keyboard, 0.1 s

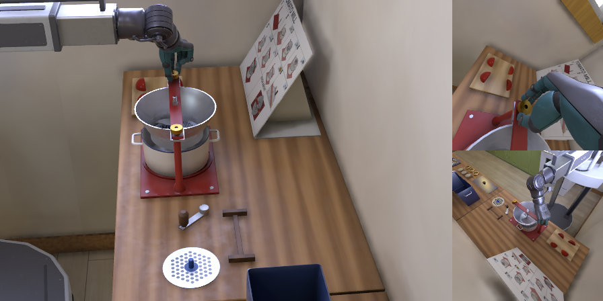R -147 942 1687, 0 100 0, 28 0 96, 24, tips 14 27 123, 24 66 123, 6 67 123, -8 32 79, -18 32 71. Base. Camera 1142, 0 58 81, 100 0 0

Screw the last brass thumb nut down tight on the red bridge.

> e11 x15 thumb 2 8 -2 index -1 -2 0 middle 0 -2 -1
